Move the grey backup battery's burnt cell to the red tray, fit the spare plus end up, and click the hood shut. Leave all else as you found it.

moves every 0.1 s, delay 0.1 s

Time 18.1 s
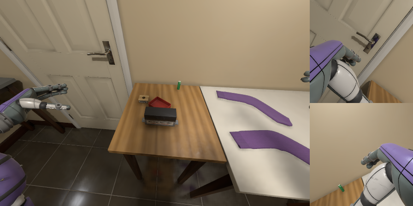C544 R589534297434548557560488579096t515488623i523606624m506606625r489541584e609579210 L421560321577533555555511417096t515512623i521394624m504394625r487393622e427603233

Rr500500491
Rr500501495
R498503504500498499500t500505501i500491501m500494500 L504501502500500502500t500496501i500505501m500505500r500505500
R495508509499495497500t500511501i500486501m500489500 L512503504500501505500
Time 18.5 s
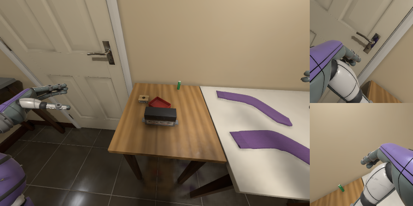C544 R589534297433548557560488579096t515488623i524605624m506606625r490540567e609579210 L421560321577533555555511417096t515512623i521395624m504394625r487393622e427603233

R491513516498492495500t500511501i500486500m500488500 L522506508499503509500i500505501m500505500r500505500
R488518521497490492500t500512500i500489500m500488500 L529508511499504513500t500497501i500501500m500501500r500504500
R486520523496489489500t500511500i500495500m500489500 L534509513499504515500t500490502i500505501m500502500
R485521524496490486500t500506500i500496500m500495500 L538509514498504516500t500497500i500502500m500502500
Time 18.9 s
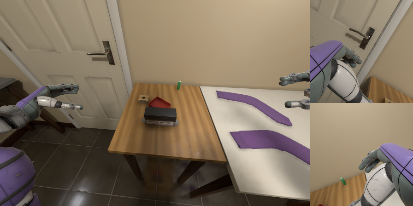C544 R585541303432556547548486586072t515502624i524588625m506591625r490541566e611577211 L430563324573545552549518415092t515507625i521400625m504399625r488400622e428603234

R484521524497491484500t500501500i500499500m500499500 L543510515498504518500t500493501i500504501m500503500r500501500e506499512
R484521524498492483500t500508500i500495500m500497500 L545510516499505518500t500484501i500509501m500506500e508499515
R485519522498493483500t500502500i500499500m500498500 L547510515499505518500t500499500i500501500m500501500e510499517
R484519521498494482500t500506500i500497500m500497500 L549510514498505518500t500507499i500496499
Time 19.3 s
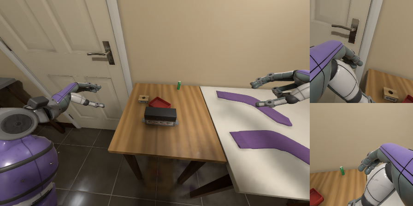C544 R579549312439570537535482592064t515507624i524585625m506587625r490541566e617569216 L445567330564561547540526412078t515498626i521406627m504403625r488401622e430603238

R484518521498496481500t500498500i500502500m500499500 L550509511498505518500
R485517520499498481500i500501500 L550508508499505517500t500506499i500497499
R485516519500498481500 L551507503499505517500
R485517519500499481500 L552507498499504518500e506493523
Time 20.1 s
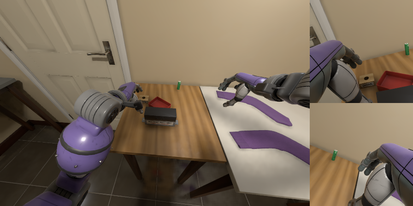C544 R568565329485594530515472595061t515509624i524584625m506585625r490541566e627529236 L488575333528589537510535407087t515504625i521402625m504402625r488401622e438599257

R489513513500501487500 L544508496498505517500e509479536
R491509510500501490500 L538507497498504515500e510478533
R494506506500501493500 L532506498499504512500e514483525
R497502503 L525504498499503509500e516489515
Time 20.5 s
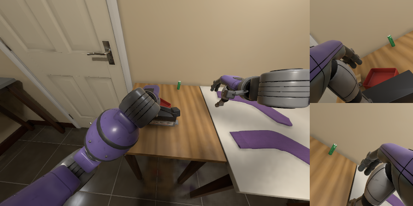C544 R565570333502596530511470595061t515509624i524584625m506585625r490541566e619506252 L504579331508594534497534406087t515504625i521402625m504402625r488401622e443590271

L516503498499502506500e513495507
L507500499
L502501500
hold
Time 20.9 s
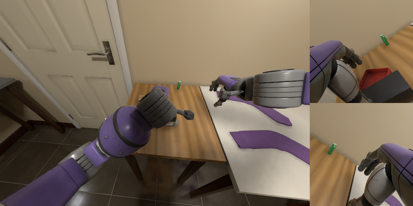C544 R564571334504595530511470595061t515509624i524584625m506585625r490541566e617504255 L509580331502594533492533406087t515504625i521402625m504402625r488401622e448587275

L500500500
L500504500t500497500i500506500m500505500r500505500
L499513501
L498523502t500497499i500506500m500505500r500505500
L498528502500501500500t500497499i500506500m500505500r500505500
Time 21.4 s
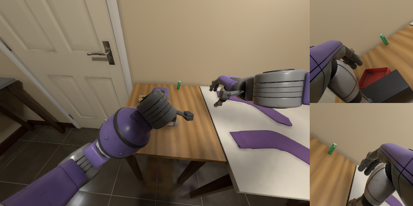C544 R564571334504595530511470595061t515509624i524584625m506585625r490541566e617504255 L509582331503595532492533406080t515502625i521407625m504406625r488405622e447588274

L498529502t500496500i500506500m500505500r500505500
L499524501t500494500i500506500m500505500r500505500
L499519501500500499500t500494500i500506500m500505500r500505500e492504493
L499511501t500495500i500506500m500505500r500505500
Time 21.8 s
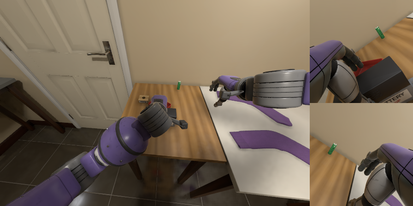C544 R564571334504595530511470595061t515509624i524584625m506585625r490541566e618504255 L509593332503595532491532406069t515497624i521414625m504412625r488411621e443592268

L500505501t500495500i500505500m500505500r500505500
L500502500t500495500i500505500m500505500r500505500
Lt500495500i500505500m500505500r500505500
Lt500499500i500500501m500505500r500505500
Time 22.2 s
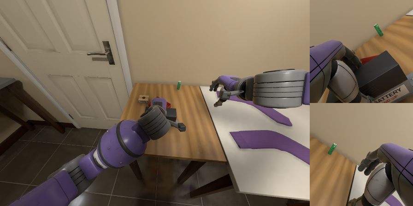C544 R564570334504595530511470595061t515509624i524584625m506585625r490541566e618504255 L509596332504595532492533406058t515492624i521420625m504417625r488416621e442593267

Lm500505500r500501500
Lt500493500i500504500m500501500
Lt501481498i500511498m500504499r500502500
Lt502470495i500516497m500507498r500504500
Lt502469494i499517497m500509498r500505499
L500500500t502468493i499519496m500511497
Lr500505499
hold
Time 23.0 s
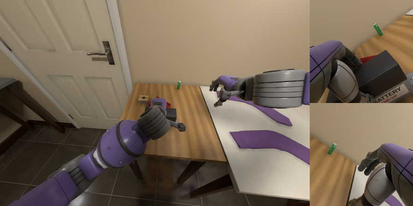C544 R564571334504595530511470595061t515509624i524584625m506585625r490541566e618504255 L508596332503595532491532406051t515488624i521422626m504421625r487420621e442593267

Lm500510498
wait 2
L500496500
L500491500
L500481500
L499474499
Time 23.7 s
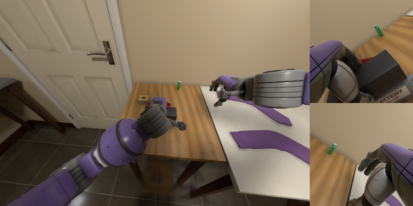C544 R564570334504595530511470595061t515509624i524584625m506585625r490541566e618504255 L508594332503595532491532406051t516488624i520422625m504422625r487421621e442592268

L496465501
L489460503500502500500
L471469507500507500500e476486510
L454485511500513501500
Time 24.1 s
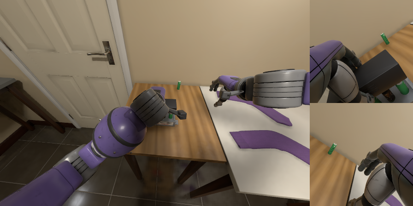C544 R564571334504595530511470595061t515509624i524584625m506585625r490541566e617504255 L505580333505595532490533406051t516488624i520422625m504422625r487421621e444588273

L443496515500516501500
L442500515500516500500t500468493i500518497
L448500513501515499500
L455501511501513500500
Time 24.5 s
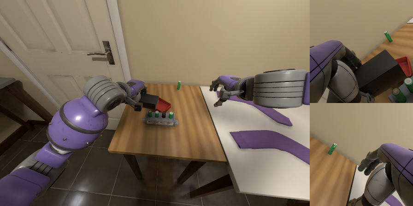C544 R564570334503595530511470595061t515509624i524584625m506585625r490541566e618504255 L483578338510595531469532411051t516488624i521422625m504422625r487421621e422584269

L464501509500510500500
L473500507500507500500
L485500503
hold
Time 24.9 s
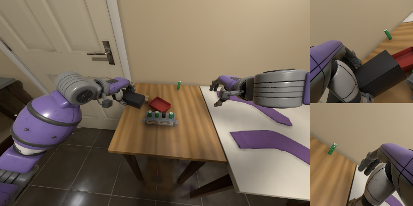C544 R564570334504595530511470595061t515509624i524584625m506585625r490541566e618504255 L470578341514594530457533416051t516488624i521422625m504422625r487421621e408579262

hold
hold
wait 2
R502500500
R506500500501502500500 Lt499468493r501504500
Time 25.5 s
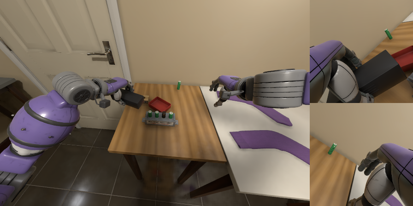C544 R564570334504595530511470595061t515509624i524584625m506585625r490541566e618504255 L469578341514594530458533416051t516488624i521422625m504422625r487421621e407579261

R512499499501504500500
R519498498501505500500e506504488
R525498497501506500500e508506483
R529499496501508500500e508508482
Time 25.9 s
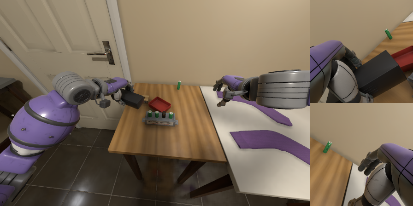C544 R568570333505595530514469594061t515509624i524584625m506585625r490541566e619506252 L469578341514594530458533416051t514488624i521422625m504422625r488420621e407579261

R531502494501510500500e511516480
R531504492501510501500e511518478
R530508491501510502500e511523478
R526510490500510503500e509528481
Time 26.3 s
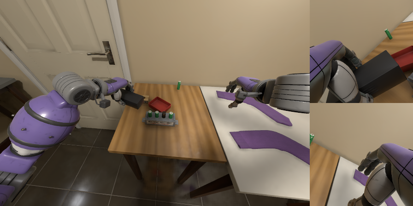C544 R580570332508595531525468591061t515509624i524584625m506585625r490541566e624511243 L469578341514594530458533416051t514488624i521422625m504422625r488420621e407579261

R520515490499509504500e508533483
R512519491499508505500e506537486
R502521493499506506500e503540494
R491522496498503506500e500544499
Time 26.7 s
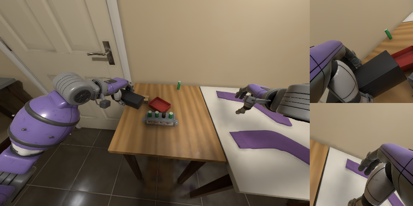C544 R590576327506595530540470587061t515509624i524584625m506585625r490541566e627525236 L469578341514594530458533416051t514488624i521422625m504422625r488420621e407579261

R480523499497500506500e497546506 Le498497500
R469521503498497506500e493545514
R459517506498494506500e489541521
R452514508498491505500e486537527
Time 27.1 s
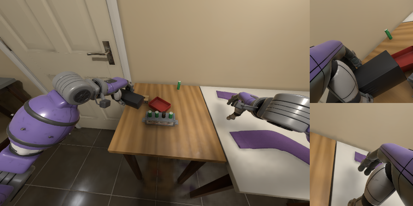C544 R582585327498596527543477587061t515509624i524584625m506585625r490541566e626543238 L469578341514594530458533416051t514488624i521422625m504422625r488420621e406579261

R446508510499489503500e483531533
R442504509500487501500e480525537 Lt502468493m501510498
R443498507501487499500e479517538
R444495505501486498500e478511539
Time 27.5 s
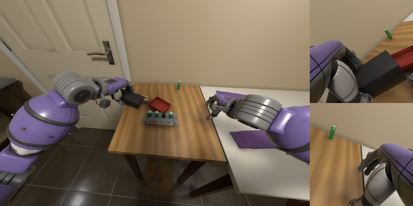C544 R560589330490596524531480593061t515509624i524584625m506585625r490541566e619556251 L469578341514594530458533416051t514488624i521422625m504422625r488420621e406579261

R446493504502485497500e477505538
R449491502503486495500e477500537
R456490500503487494500e479496533
R461490499503488494500e480494530 L500500500
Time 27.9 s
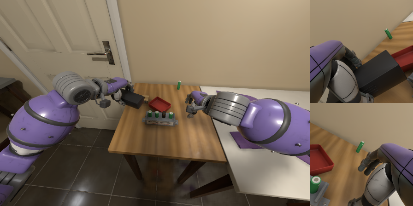C544 R540587332489596524513477596061t515509624i524584625m506585625r490541566e610559267 L469578341514594530458533416051t515488624i521422625m504422625r488420621e406579261

R468491499503489494500e483493524
R474492498503491495500e486492519
R480494498503493496500e488492515
R486496498502495497500e491494511
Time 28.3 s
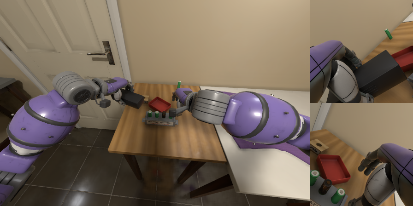C544 R524583331494596528494472596061t515509624i524584625m506585625r490541566e602556278 L469578341514594530458533416051t515488624i521422625m504422625r488420621e406579261

R492497499501497498500e495496507
hold
hold
R500500500
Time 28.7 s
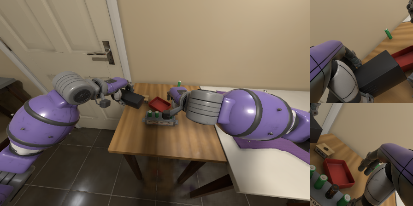C544 R520581331496595530488470595061t515509624i524584625m506585625r490541566e600554281 L469578341514594530458533416051t515488624i521422625m504422625r488420621e406579261

hold
Rt500502500i500498500m500498500
R493503500t500505500i500495500m500495500
R485508501
R481517501t500505500i500495500m500495500
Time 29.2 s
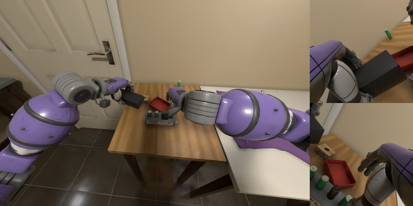C544 R519582331496595530488470595057t515510624i524582625m506583625r490541566e599555282 L469578341514594530458533416051t515488624i521422625m504422625r488420621e406579261

R481525501501501500500t500504500i500495500m500495500
R487528500t500504500i500495500m500495500
R494526500t500504500i500495500m500495500e495511497
R499520500t500504500i500495500m500495500
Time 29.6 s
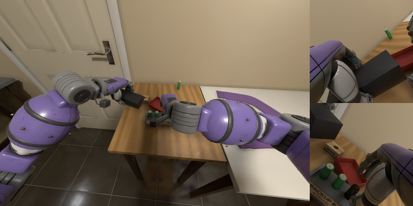C544 R512592331496595530489469595044t515516624i524575625m506576625r490541566e592561284 L469578341514594530458533416051t515488624i521422625m504422625r488420621e406579261

R500513500t500504500i500495500m500495500
R501507500t500504500i500495500m500495500
Rt500504500i500495500m500495500
Rt500504500i500495500m500495500
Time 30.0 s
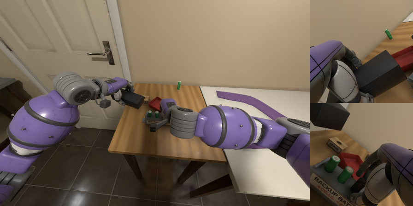C544 R512597331496595531489469595033t516521624i524569625m506569625r490541566e592564282 L469578341514594530458533416051t515488624i521422625m504422625r488420621e406579261

Rt499504500i500495500m500495500
Rt499505500i500495500m500495500
Rt500505500i500495500m500495500
Rt500505500i500495500m500495500
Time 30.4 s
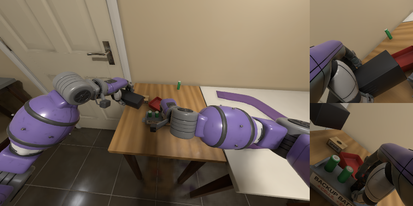C544 R512597331496595531489469595022t515526624i524563625m506563625r490541566e592564282 L469578341514594530458533416051t515488624i521422625m504422625r488420621e406579261

Rt500505500i500495500m500495500
Rt500505500i500495500m500495500
Rt500500499i500498500m500494500
Rt501507498i499496498m500497498
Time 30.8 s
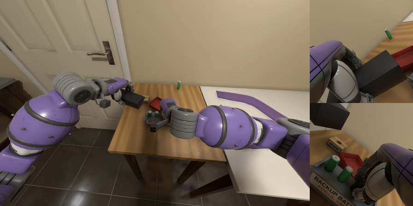C544 R512597331496595531489469594013t515530625i524558626m506558626r490541566e592564282 L469578341514594530458533416051t515488624i521422625m504422625r488420621e406579261

Rt501515495i499493497m500495496r500500497
Rt502524492i498491496m500493495
Ri498490497m500492496r500500497
Ri498490496m500491496r500500497
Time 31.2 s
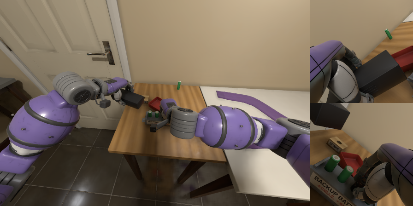C544 R512597331496595530489469595011t515531624i524557625m506557625r490541564e592564282 L469578341514594530458533416051t515488624i521422625m504422625r488420621e406579261

R500494500t502520493
R500487500r500500497
R499478500r500501497
R499470501
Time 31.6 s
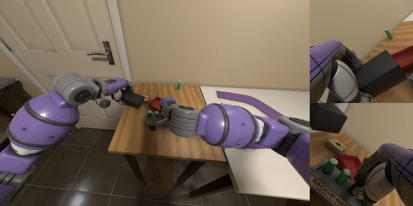C544 R512594331496595530489469595010t515532624i524557625m507557625r490541560e592563283 L469578341514594530458533416051t515488624i521422625m504422625r488420621e406579261

R499461504500499500500t503521493r500501497e498481511
R498457510e497476514
R496470525501497500500e495481511
R493489541501495500500r500501499e494490508
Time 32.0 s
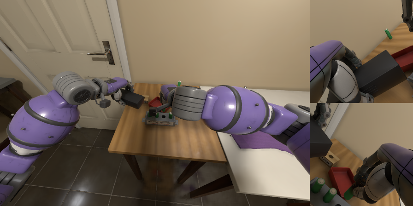C544 R511578334496595531488469594010t515532624i524557625m507557625r490542557e591556287 L469578341514594530458533416051t515488624i521422625m504422625r488420621e406579261

R492503551501494500500e492496506
R492508552502493500500e490499506
R493515541502495500500e491504504
R495522528502497500500e493509501
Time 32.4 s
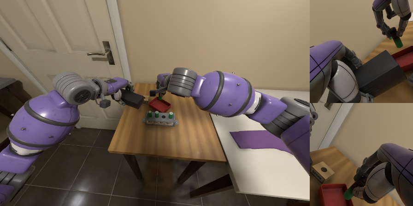C544 R508579354494595532480468592010t515532624i524557625m507557625r490543556e588553290 L469578341514594530458533416051t515488624i521422625m504422625r488420621e406579261

R498523514501498501500e495510499
R500521506
R500513501
R500506499
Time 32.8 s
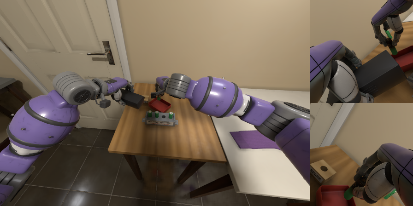C544 R507587359492594532478467592010t515532624i524557625m507557625r490543556e586556290 L469578341514594530458533416051t515488624i521422625m504422625r488420621e406579261

Lt503468493i500517497r499505499
hold
hold
R500506500499500499500t504520493m499490495
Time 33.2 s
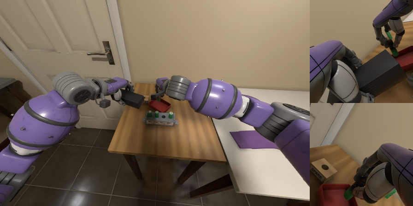C544 R507588359492594532478467592010t515532624i524557625m507557625r490543556e586557290 L469578341514594530458533416051t517488624i521422625m504422625r487421621e406579261

R500513501497500499500
R499518501495500499500 Lt500468492m500509498
R499519501494500499500
R500516500495500499500
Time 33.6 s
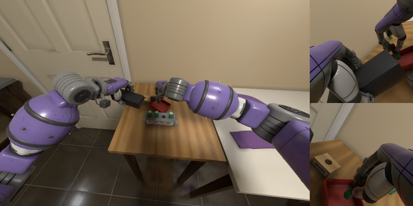C544 R507593359493596528478472593010t516532624i524557625m507557625r490543556e585558290 L469578341514594530458533416051t517488624i521422625m504422625r487421621e406579261

R500512500497500499500
R500507500498500499500
R500505500
Lt499468493r501504500
